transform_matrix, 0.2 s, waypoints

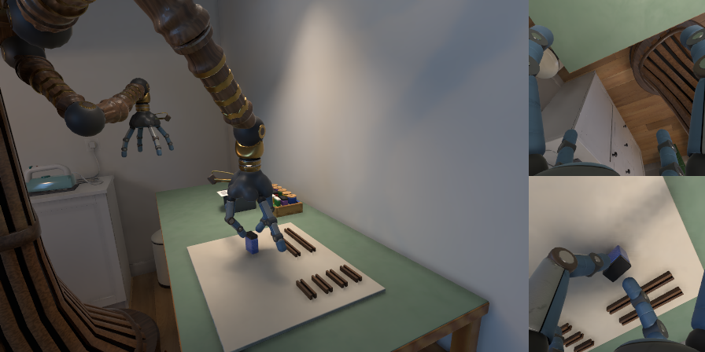R 415 -599 78, 1 9 -100, 98 -19 0, 32, tips 0 -26 179, 146 0 158, 0 26 179, -146 0 158. L 447 139 252, 0 0 -100, 0 -100 0, 195, tips 0 110 179, 110 0 179, 0 -110 179, -110 0 179. Base. Camera -55 -1157 409, 67 70 -24, 71 -70 -5
right matrix: 0.190 0.982 0.013 0.415 0.978 -0.191 0.085 -0.599 0.086 -0.004 -0.996 0.078; gripper: 0.032; thumb: 0.000 -0.026 0.179; index: 0.146 0.000 0.158; middle: 0.000 0.026 0.179; ring: -0.146 0.000 0.158
left matrix: 1.000 0.000 -0.002 0.447 0.000 -1.000 0.003 0.139 -0.002 -0.003 -1.000 0.252; gripper: 0.195; thumb: 0.000 0.110 0.179; index: 0.110 0.000 0.179; middle: 0.000 -0.110 0.179; ring: -0.110 0.000 0.179
base: 0.000 0.000 0.000

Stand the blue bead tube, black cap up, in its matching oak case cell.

right matrix: 0.191 0.982 0.014 0.415 0.978 -0.191 0.084 -0.600 0.085 -0.002 -0.996 0.068; index: 0.146 0.000 0.157; middle: 0.000 0.025 0.179
left matrix: 1.000 0.001 -0.001 0.447 0.001 -1.000 0.002 0.139 -0.001 -0.002 -1.000 0.252
